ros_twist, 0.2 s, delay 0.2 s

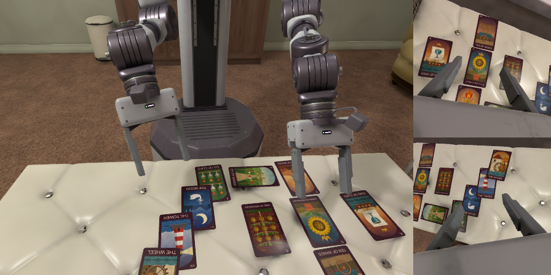R 597 -161 113, 58 21 -79, 34 -94 0, 82. L 673 142 78, 61 0 -79, 0 -100 0, 82. Camera 941 -122 440, -78 10 -61, 13 99 1

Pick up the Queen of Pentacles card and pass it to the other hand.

right_twist: {linear: {x: 0.002, y: -0.001, z: -0.040}, angular: {x: 0.00, y: 0.00, z: 0.00}}
right_gripper: {position: 0.082}
left_twist: {linear: {x: -0.003, y: -0.002, z: -0.034}, angular: {x: 0.00, y: 0.00, z: 0.00}}
left_gripper: {position: 0.082}
